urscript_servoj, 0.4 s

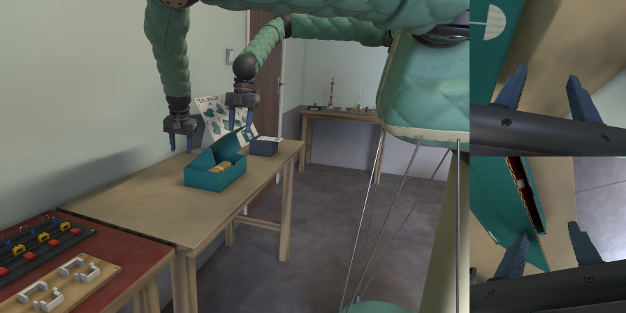R joints 99 32 -115 122 84 -57 7, 607 3 986, 3 20 -98, -99 12 0, 51. L joints 98 25 -125 93 94 -43 -16, 830 20 897, 14 -23 -96, 98 15 10, 51. Torso joints 765. Base. Camera 296 978 1202, 31 -91 -30, -95 -32 0
servoj([1.7338, 0.5655, -2.0028, 2.1316, 1.4644, -1.0010, 0.1143]) # right
rq_move(136) # right
servoj([1.7096, 0.4292, -2.1745, 1.6272, 1.6362, -0.7497, -0.2710]) # left
rq_move(136) # left
set_torso([0.765])
set_base([0.000, 0.000, 0.0000])

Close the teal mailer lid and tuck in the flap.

servoj([1.7370, 0.5667, -2.0013, 2.1353, 1.4674, -1.0027, 0.1162]) # right
servoj([1.5953, 0.3770, -2.1054, 1.5156, 1.8104, -0.8303, -0.6849]) # left
set_torso([0.763])
